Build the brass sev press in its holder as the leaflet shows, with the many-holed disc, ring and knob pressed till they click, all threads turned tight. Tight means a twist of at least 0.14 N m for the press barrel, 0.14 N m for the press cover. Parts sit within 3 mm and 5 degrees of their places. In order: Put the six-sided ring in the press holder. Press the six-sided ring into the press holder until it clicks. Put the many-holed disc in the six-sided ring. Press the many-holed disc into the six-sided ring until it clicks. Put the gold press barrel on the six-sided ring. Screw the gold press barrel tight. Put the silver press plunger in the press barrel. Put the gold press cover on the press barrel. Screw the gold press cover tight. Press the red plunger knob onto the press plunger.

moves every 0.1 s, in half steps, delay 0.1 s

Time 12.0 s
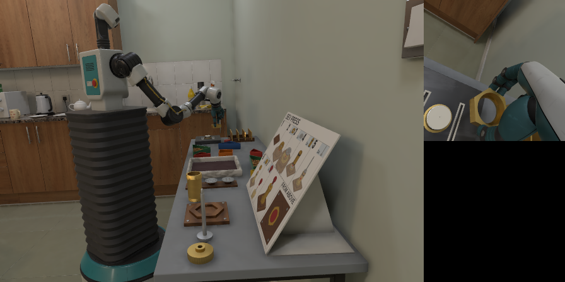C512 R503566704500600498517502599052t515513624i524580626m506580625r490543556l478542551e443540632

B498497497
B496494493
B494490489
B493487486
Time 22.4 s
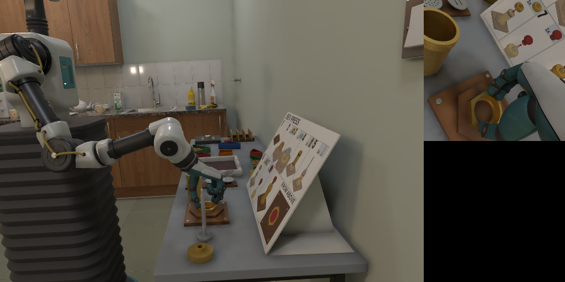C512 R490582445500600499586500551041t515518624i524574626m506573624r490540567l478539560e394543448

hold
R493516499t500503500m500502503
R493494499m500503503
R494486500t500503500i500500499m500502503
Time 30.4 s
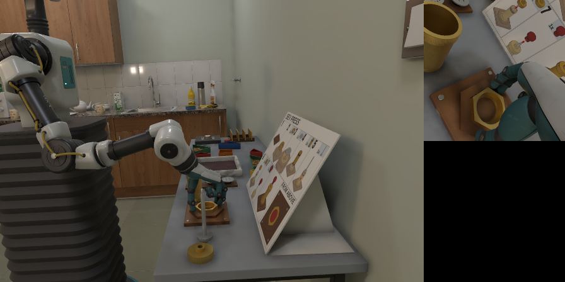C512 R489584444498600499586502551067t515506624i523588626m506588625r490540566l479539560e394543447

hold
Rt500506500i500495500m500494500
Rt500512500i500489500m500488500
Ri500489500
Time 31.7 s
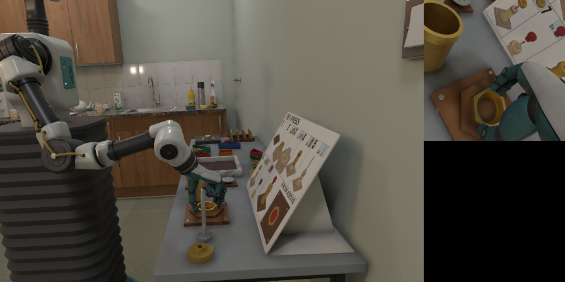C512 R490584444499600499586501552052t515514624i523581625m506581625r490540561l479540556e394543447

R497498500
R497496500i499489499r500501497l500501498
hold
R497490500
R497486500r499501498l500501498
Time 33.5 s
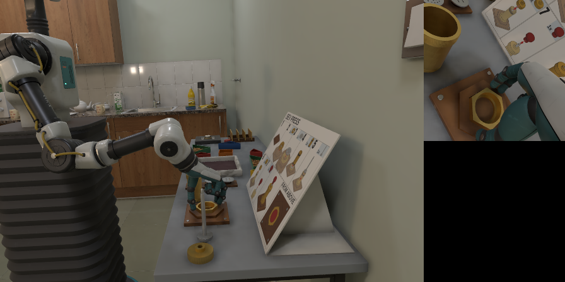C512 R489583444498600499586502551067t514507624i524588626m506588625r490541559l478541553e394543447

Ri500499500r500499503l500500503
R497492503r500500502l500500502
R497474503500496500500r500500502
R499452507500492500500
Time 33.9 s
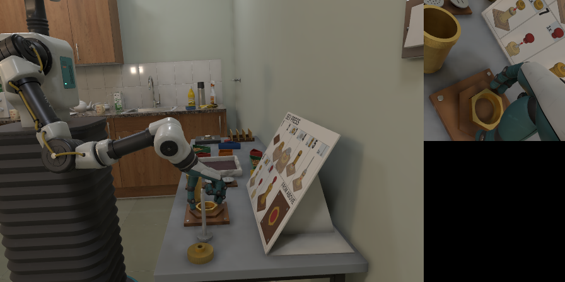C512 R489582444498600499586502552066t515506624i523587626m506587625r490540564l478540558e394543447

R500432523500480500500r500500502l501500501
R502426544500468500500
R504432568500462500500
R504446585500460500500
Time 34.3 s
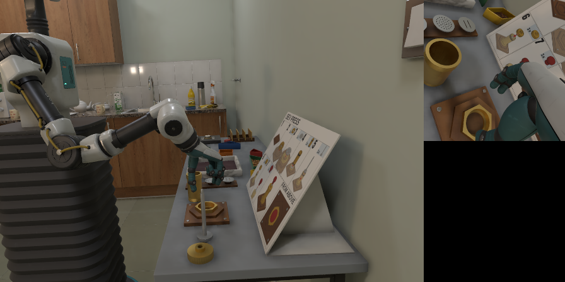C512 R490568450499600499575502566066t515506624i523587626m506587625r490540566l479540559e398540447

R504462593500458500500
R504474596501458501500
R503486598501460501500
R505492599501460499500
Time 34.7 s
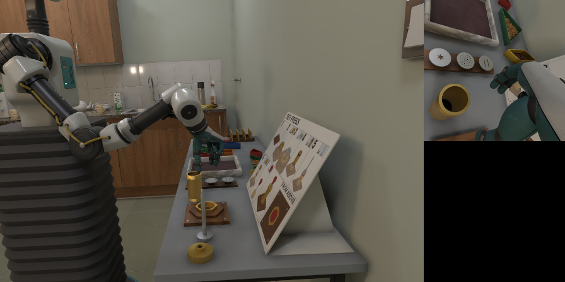C512 R491562470499600499551502586066t515506624i523587626m506587625r490540566l479540559e407537460

R505502602501460499500
R505512599500460500500
R504526593500460500500
R504536582500462500500
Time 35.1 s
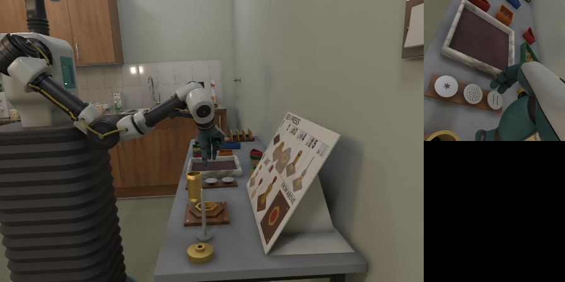C512 R493564492500600499523501597066t515506624i523587626m506587625r490540566l479540559e413532475

R502542555501470499500
R499542533501478499500
R497524511500488500500
R497506503
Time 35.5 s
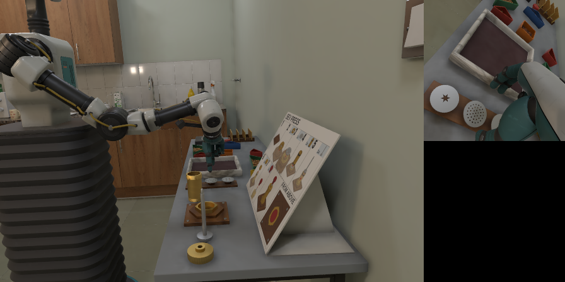C512 R493573502500600499502501600066t515506624i523587626m506587625r490540566l479540559e418527482

hold
hold
R500526500501500499500t500503500i500497500m500497500
R500556497t501506500i500498500r500500499
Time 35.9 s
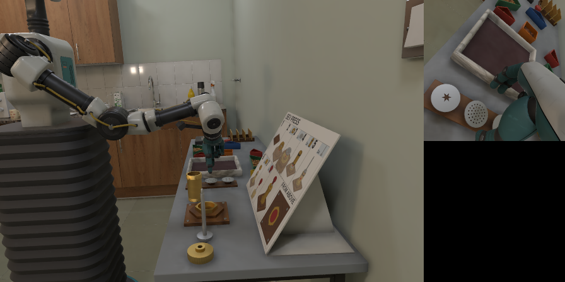C512 R493574502500600500501500600066t515506624i523587626m506587625r490540566l479540559e418526482

R499560499t500503500i500497500r500501500
R499542501t500507500i500497500m500496500r500500499
R499522501t500499500i500499500m500499500r500500501
hold
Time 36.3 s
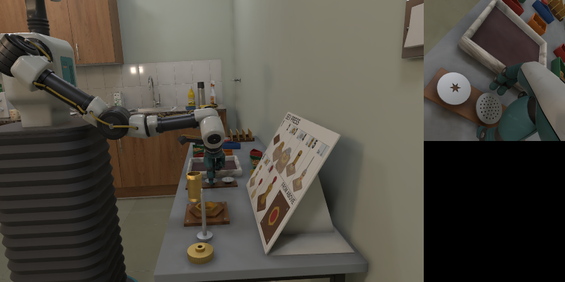C512 R493586502500600500501500600056t515512624i523584626m506583625r490540566l479540559e419526481

Rm500502500
R496496501
hold
hold
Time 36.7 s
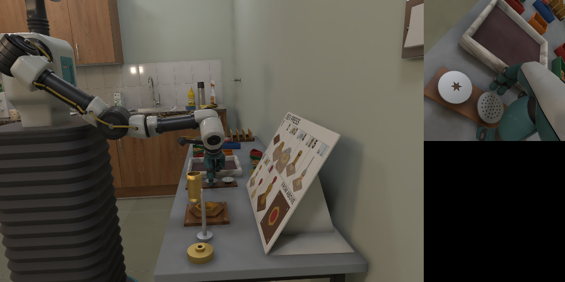C512 R493586502500600500501500600060t515509624i523584626m506584625r490540567l479540559e419526481

Rt500505500i500495500m500495500
Ri500491500
Rt500505500i500496500m500495500
Rt500504500i500495500m500495500
Rt500504500m500495500
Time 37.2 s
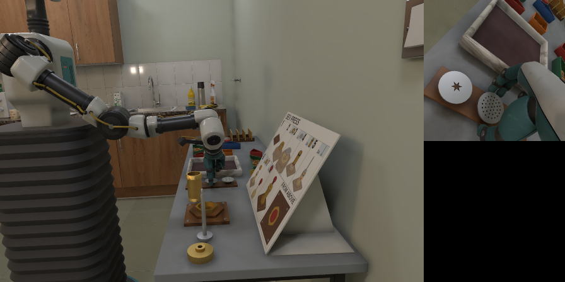C512 R493586502500600500501500600050t515514624i523577626m506580625r490540567l479540559e419526481

Rt500504500
Ri500498500r500500499
Rt500504499i500498499m500499499r500500497l500500498
R499492501t500505499i500496499m500497499
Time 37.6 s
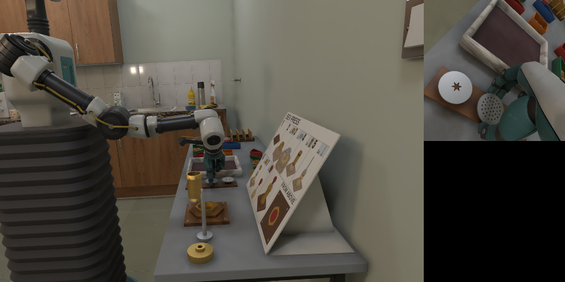C512 R493586502500600500501500600044t515516624i524575626m506576626r490540566l479540559e419526481

R499472501r500500497l500500497
R497448503r500500497
R497422503r500501498
R499408496500502500500r500501498
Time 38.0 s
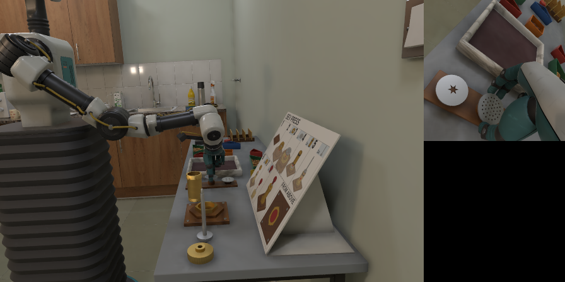C512 R493581502500600500501500600043t515517624i524574625m506575625r490540563l479540556e418527481

R497418466500506500500
R493442432499510501500
R491464411500512503500
R491478403501512501500
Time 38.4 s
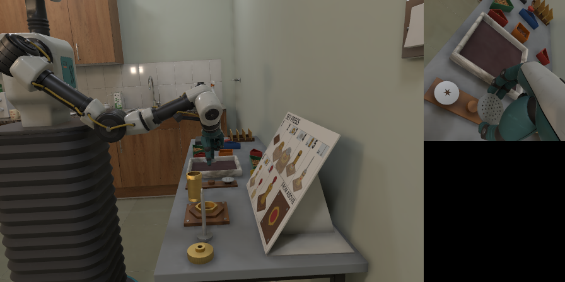C512 R493565494501600500506500600043t515517624i524574625m506575625r490541561l479540556e417528477

R490488401500512500500
R490492401500512500500
R490498401500512500500
R491502403499512501500
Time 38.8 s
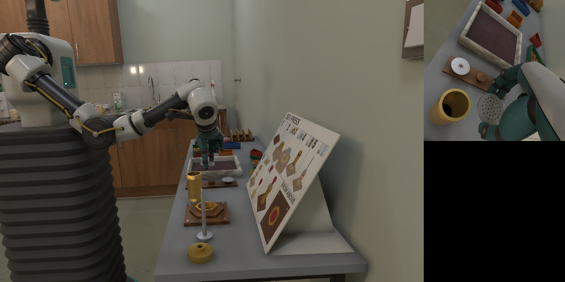C512 R491562472500600500515500599043t515517624i524574625m506575625r490541561l479540556e415530461

R491506400499514501500
R491516405500512500500
R493540429500510500500
R494562458499508499500
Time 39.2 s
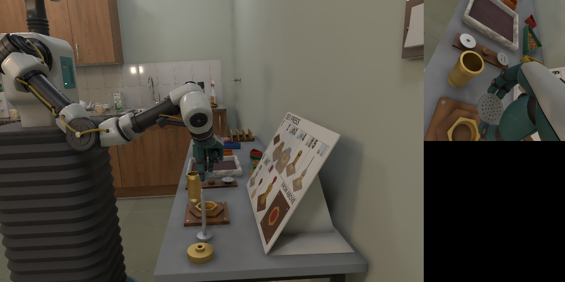C512 R490564450500600500524500597043t515517624i524574625m506575625r490541561l479540556e412529446

R495566482t502505500l500501499
R499554496
R500528503
hold
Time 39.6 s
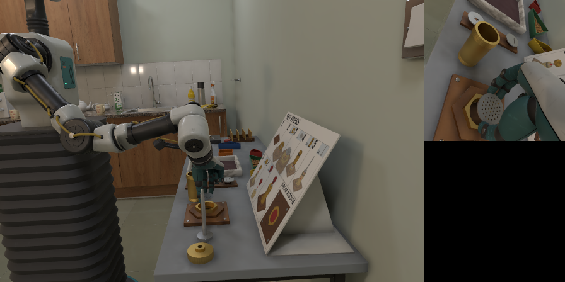C512 R489578444500600500527500596043t516517624i524574625m506575625r490541561l478540555e411529444

hold
hold
R497502503496500496500t499504500
R496508504494500492500
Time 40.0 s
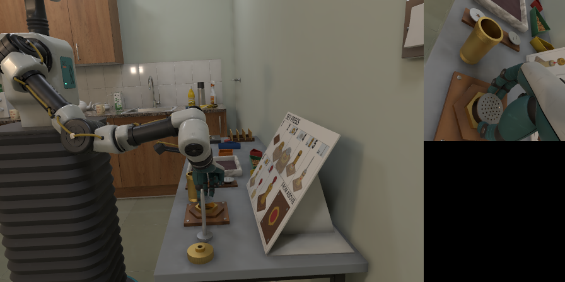C512 R489580444500600499527501596043t516517624i524574625m506575625r490541561l478541555e411530444

R496508504
R497504503
R499500501
hold
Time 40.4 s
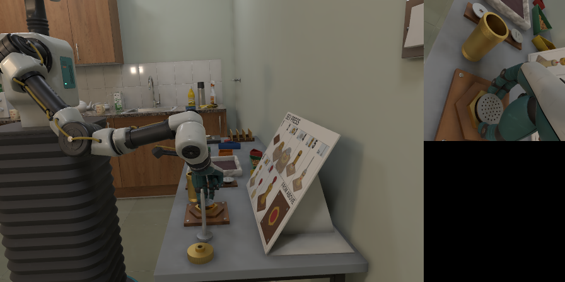C512 R489582444504600497527502596043t515516625i524574625m506575625r490541561l478541555e409532445

R499496501499500499500
hold
hold
Ri500499500m500499500
Rt500501500
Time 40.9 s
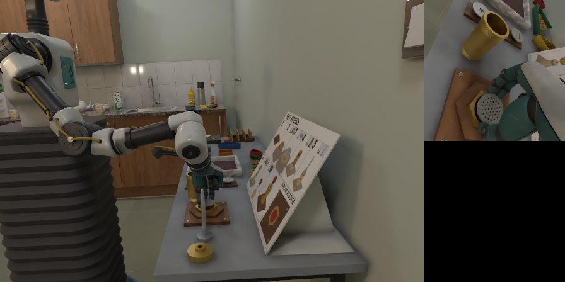C512 R489582444504600497527502596043t515516625i524574625m506575625r490541561l478541555e408532445

Rt500499500i500501500m500501500
Rt500496500i500503500m500503500
Rt500495500i500505500m500506500
Ri500506500m500506500r500500502l500500502
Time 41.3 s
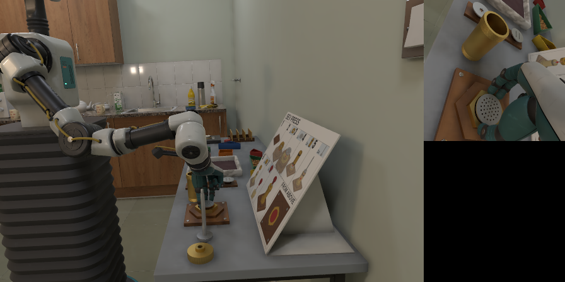C512 R489582444504600497527502596047t515514625i524576625m506576625r490541561l478541555e408532445

Rt500498500m500505500l500498503
Rt500500499m500503500
Rt500501500m500501500r500500502l501499503
R499490501
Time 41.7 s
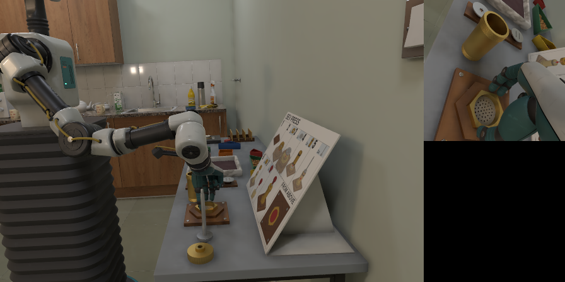C512 R489582444504600497527502596055t515512624i524581625m506582625r490541563l478539558e408532445

R499486501m500499500r500500502
R497488503r500500502l500500501
hold
hold
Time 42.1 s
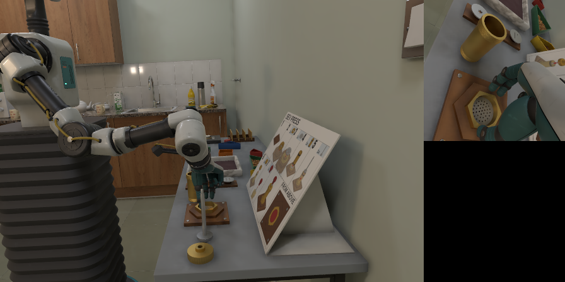C512 R489580444504600497527502596054t515512625i524581625m506581625r490541565l479539560e408532445

R499496501
Rt500506500i500494500m500494500
Rt500512500i500488500m500488500
Ri500488500m500488500
Rt500511499i500488500m500488500
Rt500511499i500488500m500488500
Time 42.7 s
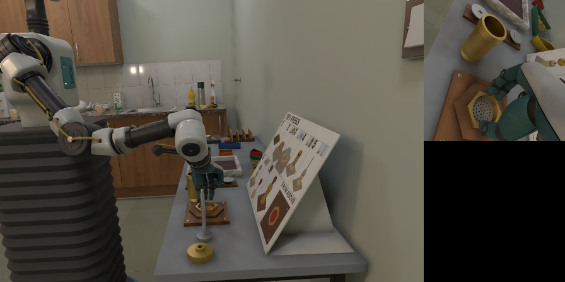C512 R489580444504600497527502596035t515522625i524571625m506571625r490541566l479539560e408532445

Rt500511500i500489500m500489500
Rt500509500i500494500m500495500
Rt500502500i500497500m500497500
hold
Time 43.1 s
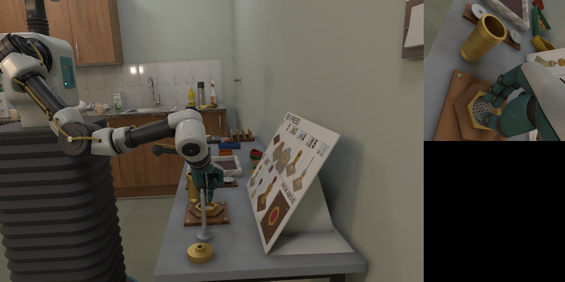C512 R489580444504600497527502596012t515532624i524559626m506559625r490541566l479539560e408532444

Rt500505499i499496499m500496499r500500499l500500499
R499498501t500502500i500499500m500499500r500499500l501500500
R499510501503500506500t501506499i499497499m500497499l500500499
R499522501503500511500t500499500i500502500m500501500l500500501
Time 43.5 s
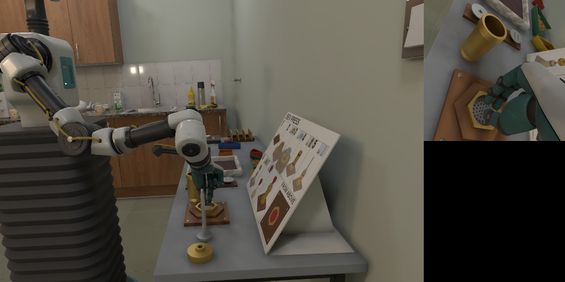C512 R489581444504600497527502596004t515537624i524556625m506556625r490540565l479539559e408532444

R499518501
R499510501
R499506501t500499501
R497508500m500502501l500500499
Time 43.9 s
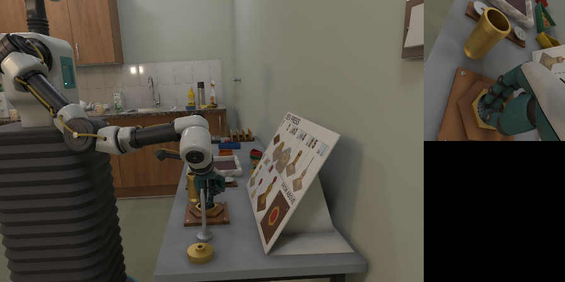C512 R489584444499600498527502596006t515536624i524558625m506556624r490540566l479539560e412529446

R497512500
R497516500499500501500
Rm500503502
R497512500m500504503
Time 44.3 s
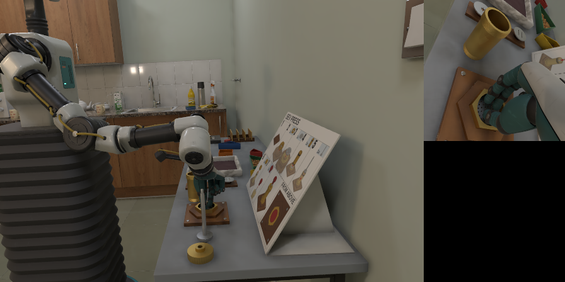C512 R490585445500600499527501596005t515536625i524558625m506555624r490540566l478539559e412529446

R497492500
R497468500m500505503
R499446501m500502501
R496440501m500499499
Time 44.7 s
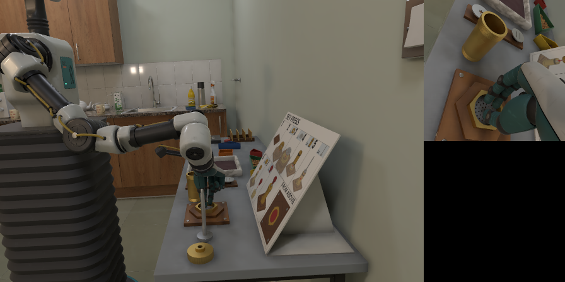C512 R490582444499600499527502596007t515536625i524558625m506559627r490540566l478539559e412529445

R494462503
R497484503
Rm500499499
hold
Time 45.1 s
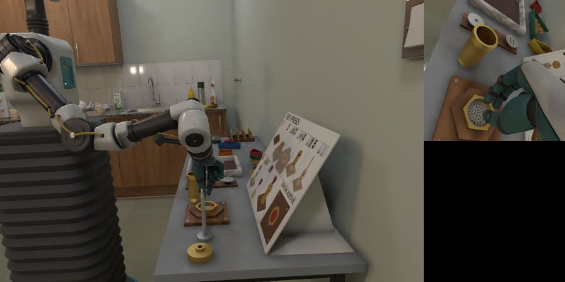C512 R489575444499600498527502596007t515536625i524558625m506558626r490540566l478539559e411529444

R497494503t500494500i500505501m500505500
R496476507t500483500i500517500m500518500
R493458513t500472500i500528500m500528500
R488446530501500499500t500476500i500524500m500524500
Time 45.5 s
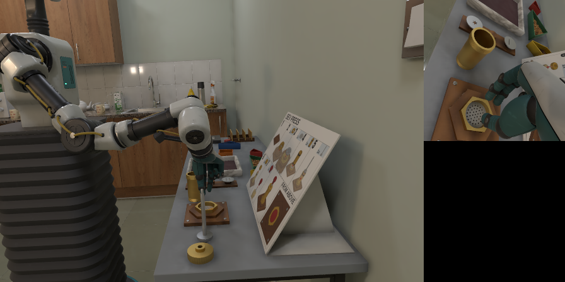C512 R489573445499600498527502596018t515530625i524563626m506564625r490540566l478539559e411529444

R482444550
R479452568
R474464578
R472478581501500501500
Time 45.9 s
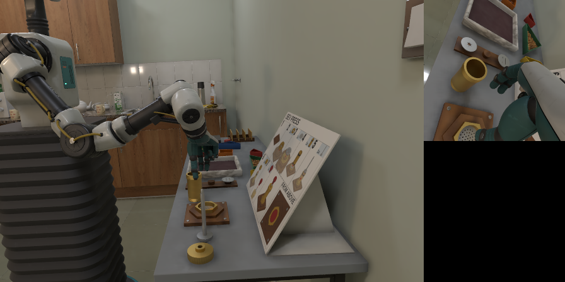C512 R486561456500600499527501596066t515506625i524587626m506587625r490540566l478539559e408533447

R474486578
R479496565
R484502548
R491502527
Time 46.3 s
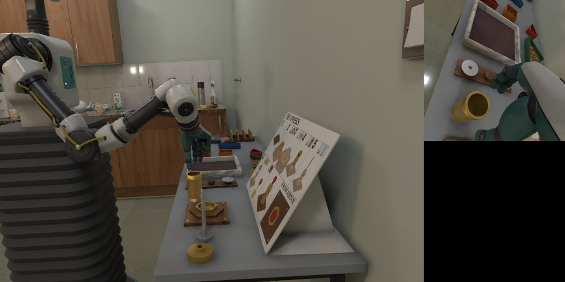C512 R481560472500600499527501596066t515506625i524587626m506588625r490540566l478539559e405538458

R497498509501500499500
hold
R497498500
R496500501
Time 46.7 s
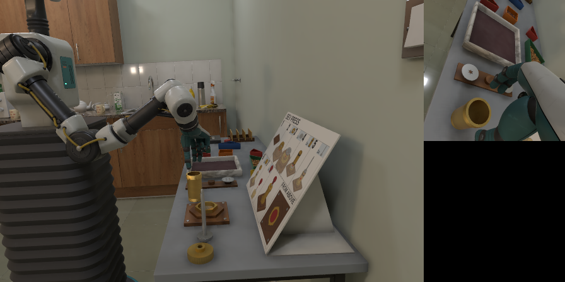C512 R480560474500600500527500596066t515506625i524587626m506588625r490540566l478539559e404540460

R497516500
R499532499
R499538499
R499536501
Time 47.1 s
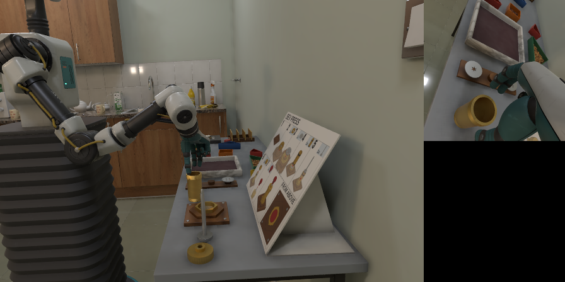C512 R480565473500600500527500596066t515506625i524587626m506588625r490540566l478539559e403540460

R497538503500500500500
R497534503
R499520501
hold
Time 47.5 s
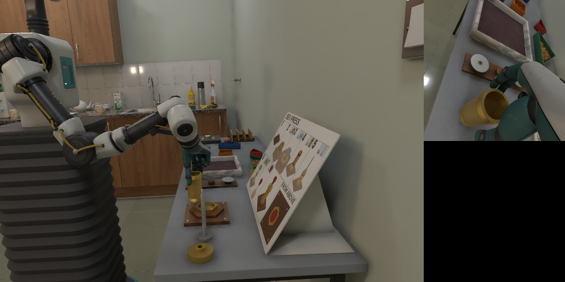C512 R480573473500600500527500596066t515506625i524587626m506588625r490540566l478539559e401542461

hold
hold
Rt500510500i500490500m500488500
hold
Rt500510500i500490500m500488500
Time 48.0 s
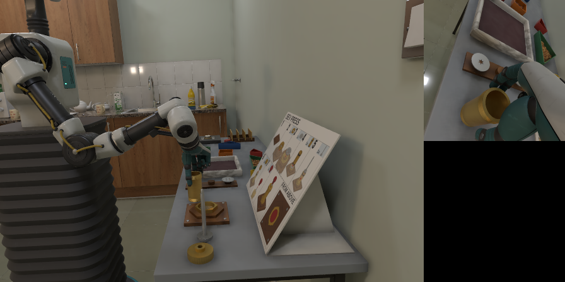C512 R480574473500600500527500596056t515511625i524582626m506582626r490540566l478539559e401542461

Rt500509500i500494500
Rt500508500i500494500m500500499
Rt500499499i500498499m500498499
Rt500504499i499495499m500494499r500501499
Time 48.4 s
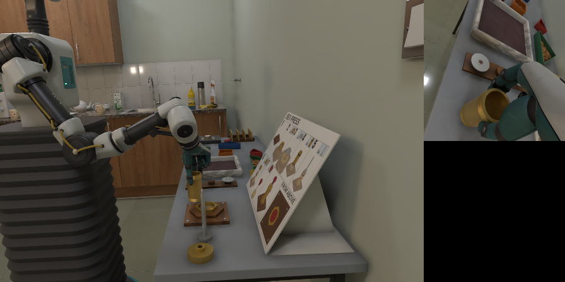C512 R480574473500600500527500596043t515519625i524576626m506577626r490540566l478539559e401542461

Rt501510497i499492498m500491498r500500497l501501498
Rt501517497i499491499m500491498
Rr500500497l501501497
R499484501t501517497i499491499m500490498r500500497
